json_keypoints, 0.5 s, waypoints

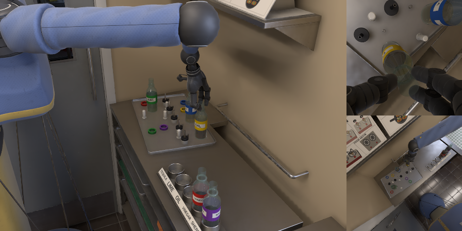R 786 -102 191, 28 11 -95, 73 62 29, 15, tips 0 -20 176, 15 19 177, -15 18 177. Base. Camera 197 -1327 919, 30 81 -50, 94 -35 0
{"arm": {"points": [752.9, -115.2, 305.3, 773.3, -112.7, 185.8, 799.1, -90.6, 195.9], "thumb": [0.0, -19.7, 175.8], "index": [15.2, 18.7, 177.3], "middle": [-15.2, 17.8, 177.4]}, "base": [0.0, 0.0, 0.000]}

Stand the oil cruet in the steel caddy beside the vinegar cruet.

{"arm": {"points": [713.7, -185.8, 354.1, 738.2, -180.1, 236.3, 753.2, -167.2, 241.8], "thumb": [0.0, 3.3, 164.7], "index": [15.2, 1.6, 170.1], "middle": [-15.2, -0.4, 170.4]}, "base": [0.2, -0.1, 0.000]}
